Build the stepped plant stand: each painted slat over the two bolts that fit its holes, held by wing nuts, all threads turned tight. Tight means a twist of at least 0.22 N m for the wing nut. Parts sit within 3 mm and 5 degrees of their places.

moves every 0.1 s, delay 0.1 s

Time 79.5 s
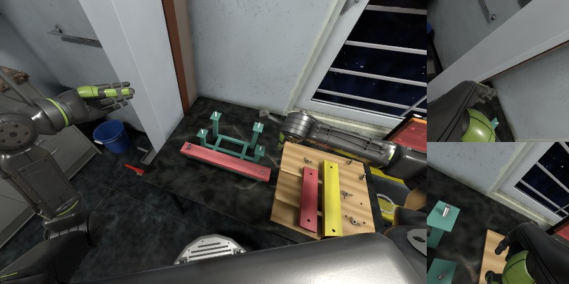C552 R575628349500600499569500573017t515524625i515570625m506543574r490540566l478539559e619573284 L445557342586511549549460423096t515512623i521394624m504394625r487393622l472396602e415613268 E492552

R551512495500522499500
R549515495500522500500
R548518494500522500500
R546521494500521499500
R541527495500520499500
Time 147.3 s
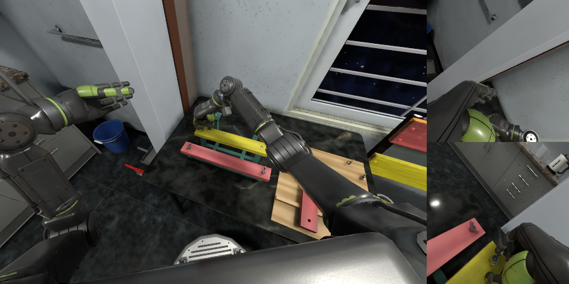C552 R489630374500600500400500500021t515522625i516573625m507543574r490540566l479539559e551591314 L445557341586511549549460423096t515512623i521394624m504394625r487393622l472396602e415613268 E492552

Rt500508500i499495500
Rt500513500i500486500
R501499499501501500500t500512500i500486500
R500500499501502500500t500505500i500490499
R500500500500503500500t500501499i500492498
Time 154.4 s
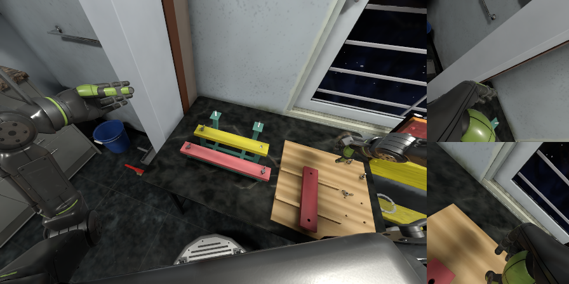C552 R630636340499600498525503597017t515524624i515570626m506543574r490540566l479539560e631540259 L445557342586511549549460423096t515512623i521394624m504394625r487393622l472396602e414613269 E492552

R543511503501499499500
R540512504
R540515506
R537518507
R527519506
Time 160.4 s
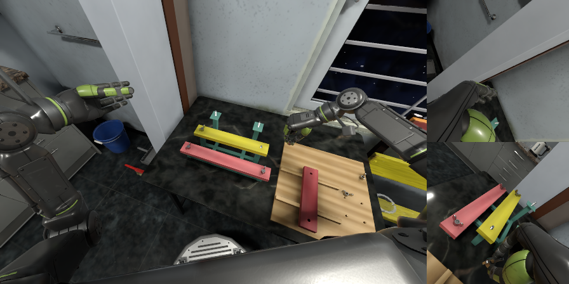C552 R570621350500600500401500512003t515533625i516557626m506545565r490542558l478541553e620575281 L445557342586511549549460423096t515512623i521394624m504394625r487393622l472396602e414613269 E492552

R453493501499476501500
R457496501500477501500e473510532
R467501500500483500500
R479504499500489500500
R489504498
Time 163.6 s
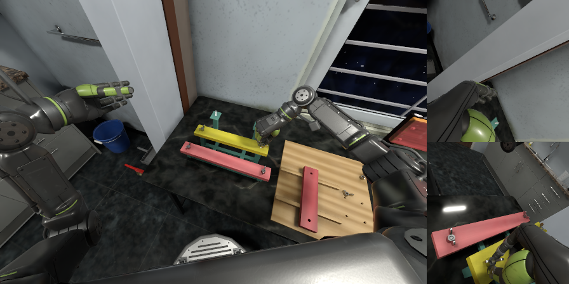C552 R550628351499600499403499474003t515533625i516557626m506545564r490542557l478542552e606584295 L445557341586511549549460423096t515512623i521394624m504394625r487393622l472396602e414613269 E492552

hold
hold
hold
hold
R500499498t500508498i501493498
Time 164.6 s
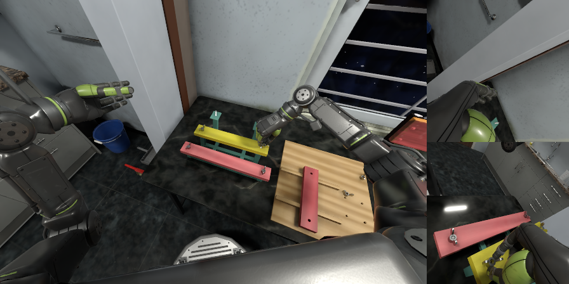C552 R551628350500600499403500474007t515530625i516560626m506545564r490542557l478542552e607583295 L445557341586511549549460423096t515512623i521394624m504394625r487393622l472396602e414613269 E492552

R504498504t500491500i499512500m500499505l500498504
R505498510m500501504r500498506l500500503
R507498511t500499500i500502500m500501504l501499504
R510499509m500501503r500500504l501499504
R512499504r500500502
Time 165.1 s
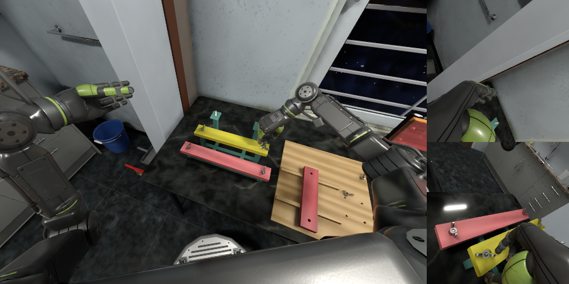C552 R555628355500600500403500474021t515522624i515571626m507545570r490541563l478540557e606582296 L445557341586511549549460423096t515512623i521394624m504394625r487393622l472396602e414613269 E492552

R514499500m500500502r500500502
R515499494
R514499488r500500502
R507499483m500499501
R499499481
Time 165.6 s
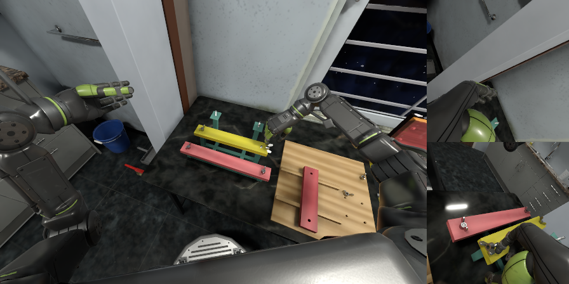C552 R561628351500600500403500474021t515522624i515571625m507545572r490541566l479539559e610581292 L445557341586511549549460423096t515512623i521394624m504394625r487393622l472396602e414613269 E492552

R490499484m500499501
R485499489m500500502
R483499496
R483499502
R486499507
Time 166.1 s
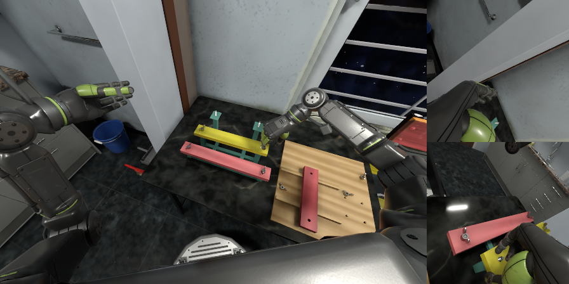C552 R554628347500600500403500474021t515522624i515571625m507544574r490541566l479539559e610582291 L445557342586511549549460423096t515512623i521394624m504394625r487393622l472396602e414613269 E492552

R491499510
R496499512
R500499512
R505499511
R510499509
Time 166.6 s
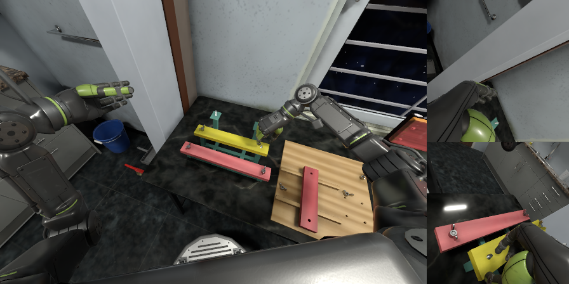C552 R553628353500600500403500474021t515522624i515571625m507544575r490541566l479539559e606583295 L445557341586511549549460423096t515512623i521394624m504394625r487393622l472396602e414613269 E492552

R513499504
R515498500
R515499494
R513499489
R507499483
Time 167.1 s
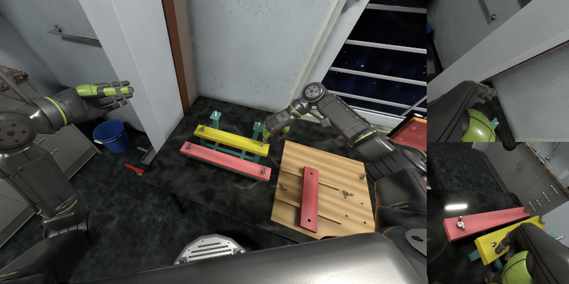C552 R561628353500600500403500474021t515522624i515571625m507544575r490541566l479539559e608582294 L445557341586511549549460423096t515512623i521394624m504394625r487393622l472396602e414613269 E492552

R499499481
R491499484
R485499489e502499498
R482499496
R483499502
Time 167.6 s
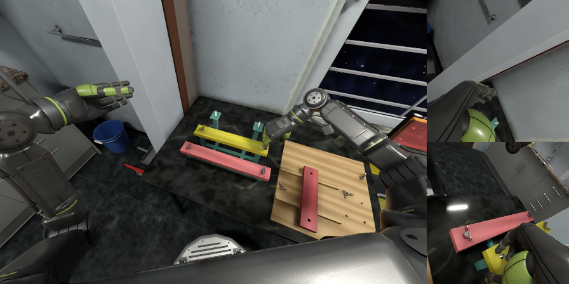C552 R557628347500600500403500474021t515522624i515571625m507544575r490541566l479539559e612582290 L445557341586511549549460423096t515512623i521394624m504394625r487393622l472396602e414613269 E492552

R486499507
R491499510
R496499512
R501499512
R505499511
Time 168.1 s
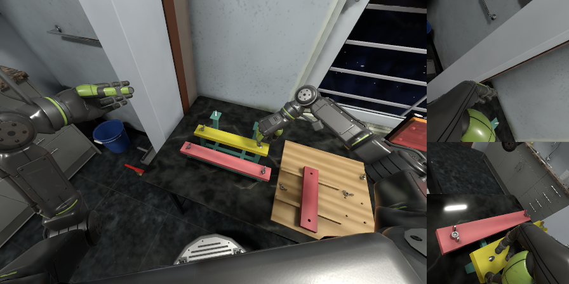C552 R553628353500600500403500474021t515522624i515571625m507544575r490541566l479539559e606583295 L445557341586511549549460423096t515512623i521394624m504394625r487393622l472396602e414613269 E492552

R509499508
R513499504
R516498500
R515499494
R513499489
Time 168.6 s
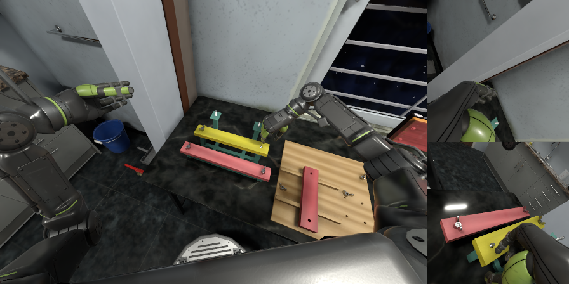C552 R559628354500600500403500474021t515522624i515571625m507544575r490541566l479539559e607582295 L445557341586511549549460423096t515512623i521394624m504394625r487393622l472396602e414613269 E492552

R507499484
R499499481
R490499483
R485499489
R483500496
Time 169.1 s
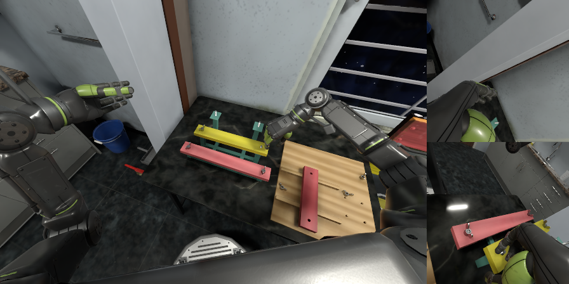C552 R558628347500600500403500474021t515522624i515571625m507544575r490541566l479539559e611582290 L445557341586511549549460423096t515512623i521394624m504394625r487393622l472396602e414613269 E492552

R483499502
R486499507
R491499510
R496499512
R500498512
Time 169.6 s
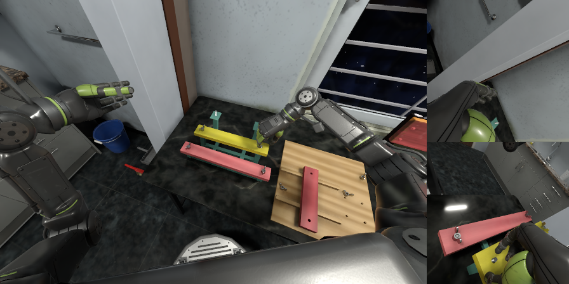C552 R552629351500600500403500474021t515522624i515571625m507544575r490541566l479539559e607584294 L445557341586511549549460423096t515512623i521394624m504394625r487393622l472396602e414613269 E492552

R505499511
R510499509
R513499504
R515499500
R515499494
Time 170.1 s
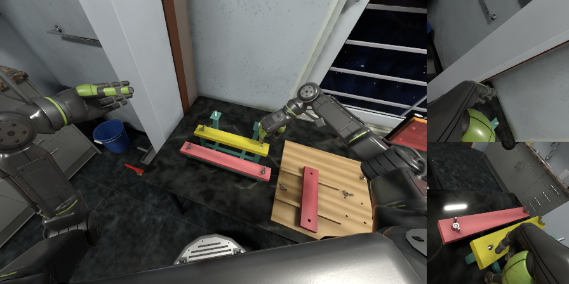C552 R557629355500600500403500474021t515522624i515571625m507544575r490541566l479539559e605583296 L445557341586511549549460423096t515512623i521394624m504394625r487393622l472396602e414613269 E492552

R513499488
R507499483
R499499481e512496488
R491499484
R485499489
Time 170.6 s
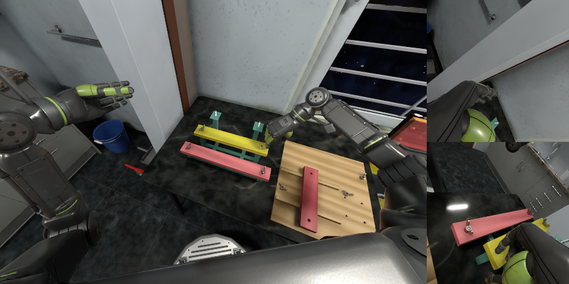C552 R560629348500600500403500474021t515522624i515571625m507544575r490541566l479539559e612581290 L445557341586511549549460423096t515512623i521394624m504394625r487393622l472396602e414613269 E492552

R483499496
R483499502
R486499507
R490499509
R495499506
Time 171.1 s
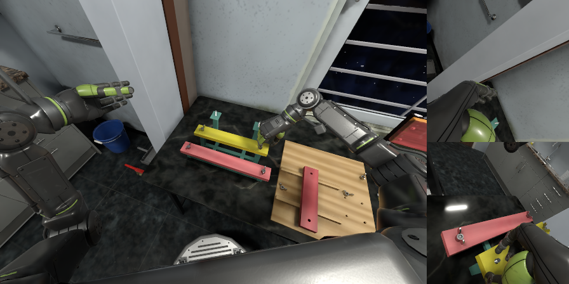C552 R552629350500600500403500474021t515522624i515571625m507544575r490541566l479539559e608583293 L445557341586511549549460423096t515512623i521394624m504394625r487393622l472396602e414613269 E492552

R498499501
hold
hold
Rt500512500i501488500
R499499499500501500500
R498500499500502500500t500512500i501488500
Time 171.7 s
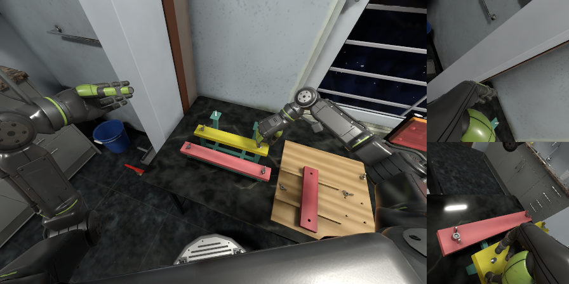C552 R552629350500600500403500474013t515527625i516566626m507544575r490541566l479539559e607583294 L445557341586511549549460423096t515512623i521394624m504394625r487393622l472396602e414613269 E492552

R498500499500503500500t500504499i500496499m500500499r500500499
R497501499501504500500t500505498i500494498m500500497r500500498l500500499
R497501499501507500500r500500497l500500497
R497501499500511500500t500505499i501494498m500500497r500500497
R498501499500516500500m500500497r500500497
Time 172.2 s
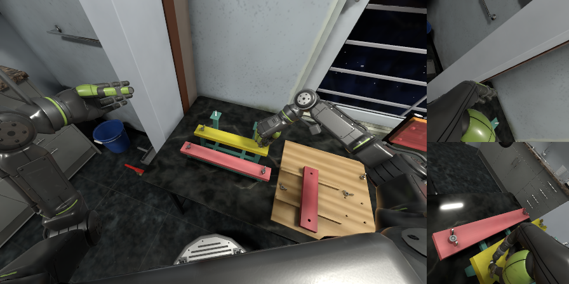C552 R551630350500600500401500484000t515537623i516556624m507544572r490541564l478539557e609584292 L445557341586511549549460423096t515512623i521394624m504394625r487393622l472396602e414613269 E492552

R499501499500522500500m500500497l501501498
R499500499500524500500r500501498
R500500498500517500500i500498500
R500500497501510500500
R499500498501515500500
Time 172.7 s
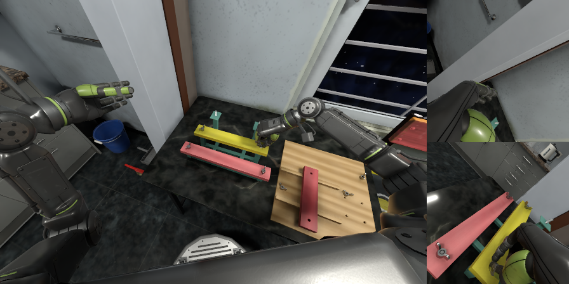C552 R550630350500600500402500517000t515539623i517554624m507544569r490541561l479540555e614583286 L445557342586511549549460423096t515512623i521394624m504394625r487393622l472396602e414613269 E492552

R499500498500523500500t500502499i500497499m500500499
R499500498500523501500
R500500499500518501500i500498500
R500500499500510500500r500500499
hold
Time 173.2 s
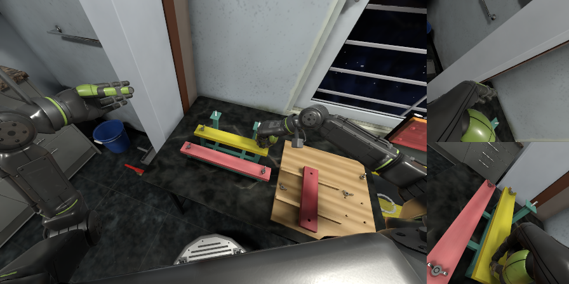C552 R549630350500600500413500549000t515540622i517553624m507544568r490541561l479540555e618581281 L445557342586511549549460423096t515512623i521394624m504394625r487393622l472396602e414613269 E492552

R500500499t500503500i500497499m500500499l500500499
R500500499500500500500t501504499i501496498m500500498r500501498
R500500499500499500500r500500498l500500498
R501499499500492500500t500499500i500501500m499500500r499500500l501500500
R500498499500485500500t500492501i499509501m499501503r500500503l500500503
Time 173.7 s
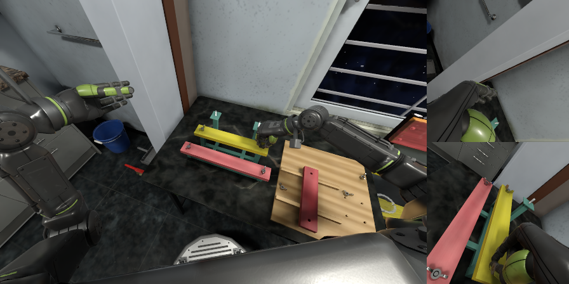C552 R549630349500600500411500546000t516541622i517552623m507544566r490542559l479540553e617582281 L445557342586511549549460423096t515512623i521394624m504394625r487393622l472396602e414613269 E492552

R500493500501483500500t499486502i498514502m500501505r500500504l500499504e496498509
R499488500500483500500i498514502m500501504r500499503
R499485499500483499500m500500502r500500502l500500502
R499486498500483500500t500497500m500500502r500500502l500500502
R500491500500488500500i500501500r500500502
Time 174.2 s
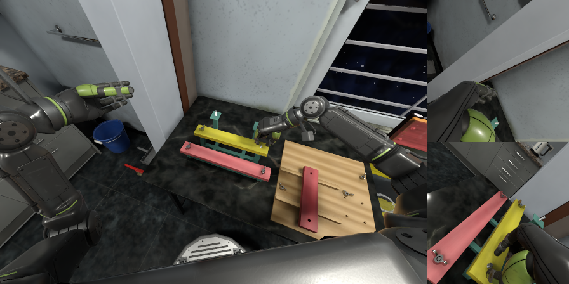C552 R549626349500600500402500519014t515527624i515567626m506545571r490541563l478540557e615581285 L445557341586511549549460423096t515512623i521394624m504394625r487393622l472396602e414613269 E492552

R501498501
R501505501m500499501r500499501l501500501
R500509500r500499501
R499510499
R499510499m500499501r500500501
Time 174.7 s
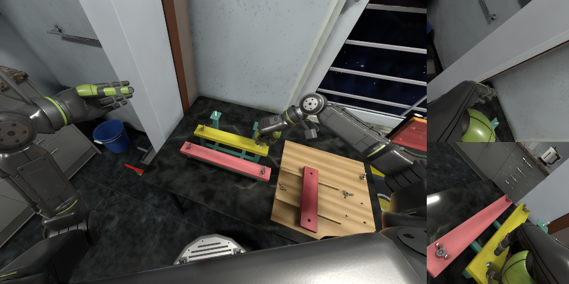C552 R550628350500600500401500512014t515527624i515568626m506544573r490540566l479539559e613582287 L445557341586511549549460423096t515512623i521394624m504394625r487393622l472396602e414613269 E492552

R500508499
R500505499
R499502499
R499500499
hold
hold
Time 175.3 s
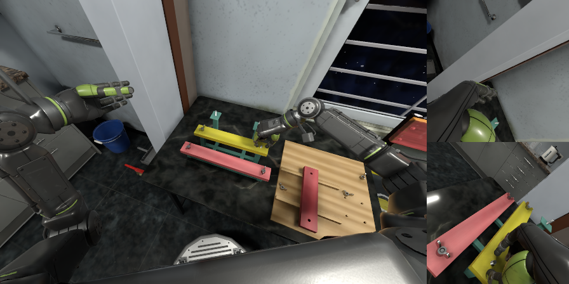C552 R550631350500600500401500512013t515527624i515567626m506544574r490540566l479539559e613583287 L445557341586511549549460423096t515512623i521394624m504394625r487393622l472396602e414613269 E492552

Rt500504500i500495500
R499500498500501499500
R499500498500503499500t500504500i500494500
R500501499500505500500t500504500i501493499
R501501499500510500500
R501501499500516500500t500504500
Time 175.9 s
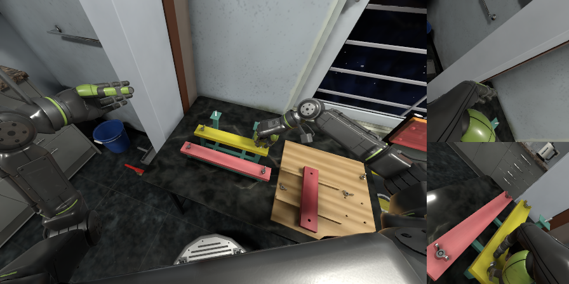C552 R550631350500600500402500518005t515532624i516561626m506543574r490540566l479539559e614583286 L445557342586511549549460423096t515512623i521394624m504394625r487393622l472396602e414613269 E492552

R501500498500526500500t500499500i500499500
R500500498500536500500t501505499i501495499m500500499r500500499l500500499
R499500497500540500500t501510497i501490497m500500497r500500497l500500497
R498500498500540500500t502513496i502487496
R498500498501537500500i502488496m500500497r500500497
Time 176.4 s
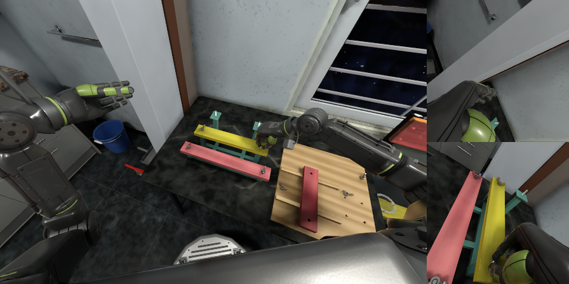C552 R549631350501600499432501573000t516540622i516555624m506544572r490540564l479540557e619581279 L445557342586511549549460423096t515512623i521394624m504394625r487393622l472396602e414613269 E492552

R499499499501532500500i502489496m500500497r500500497l501501498
R500499500501525500500t499506498m500500497l501501498
R501498501501519500500t499503499i500496498m500500497r500500497l501501498
R501498500500511500500i500495498m500500497r500500497l500500498
Rt500504499m500500497l500500498
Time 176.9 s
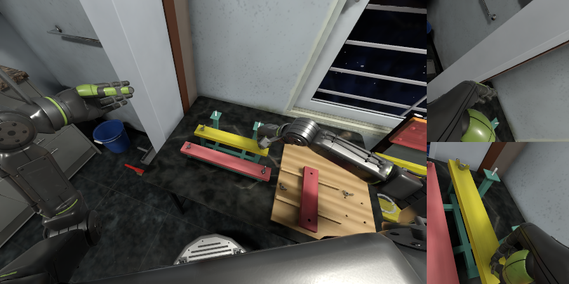C552 R549631350500600500468500595000t516541622i517552623m507544567r490540560l479541554e617586278 L445557342586511549549460423096t515512623i521394624m504394625r487393622l472396602e415613269 E492552

R502499500t500503499i500496498m500500497r500501497l500500498
Ri500496499m500500497l500501498
R500499499500500500500t500502499i500497499
Rm500501498r499501499l500501499
Ri500498499
Rt500503500r499501499
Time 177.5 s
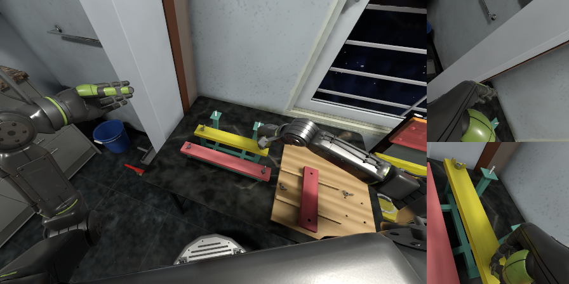C552 R548631350500600500469500595000t515540623i517552624m507545563r490542556l478542551e616587278 L445557342586511549549460423096t515512623i521394624m504394625r487393622l472396602e414613269 E492552

R500499499500500500500r500502499
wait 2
Rt500503499
R500499499
hold
Ri501496499
hold
Ri501498499
R500499499500496500500t501502499i500499499
R502498500500488500500t500496500i499506500m500500503r500498504l500500501
R502496500501483499500t500488501i498513501m500497506r500496505l501498506
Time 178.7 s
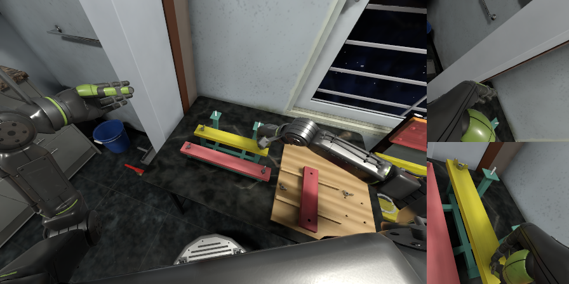C552 R548631350500600500461500592000t516540623i517553623m507545563r490543557l478542551e617585278 L445557342586511549549460423096t515512623i521394624m504394625r487393622l472396602e414613269 E492552

R502491500501483500500t499485502i498515502m500499510r500498509l501498507
R500487499500483500500i498512501r500499506
R500485499500482500500i499505501r500500504l500499504
R501487500500481500500m499500502r500500502l500500502
R503491501500480500500l500500501
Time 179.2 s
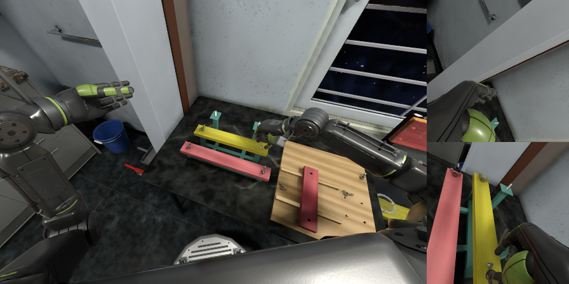C552 R549626350500600500433500574015t515526625i515569626m507543573r490540565l479539559e620579279 L445557342586511549549460423096t515512623i521394624m504394625r487393622l472396602e414613269 E492552

R503497501500484500500
R502504500500491500500t500501500
R500509499
R499511499
R500510499
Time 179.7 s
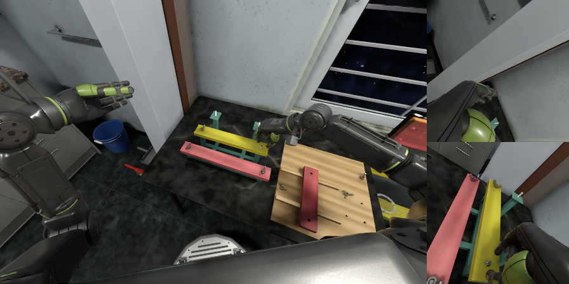C552 R550628350500600500422500563014t515526625i515568626m506543574r490540566l479539560e619579280 L445557342586511549549460423096t515512623i521394624m504394625r487393622l472396602e414613269 E492552

R500507499
R500504499
hold
hold
R499499499
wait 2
R499499498500501500500t500505500i500494500
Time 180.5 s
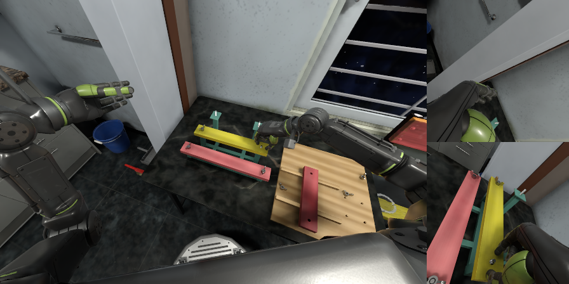C552 R550631350500600500422500563014t515526625i515568626m506543574r490540566l479539560e619580279 L445557342586511549549460423096t515512623i521394624m504394625r487393622l472396602e414613269 E492552

R498499498
R498500498500503500500t500505500i500493500
R498500499500506500500t500505500i501493500
R499500499500510500500t500505500
R500500498500516500500t500505499i501492498
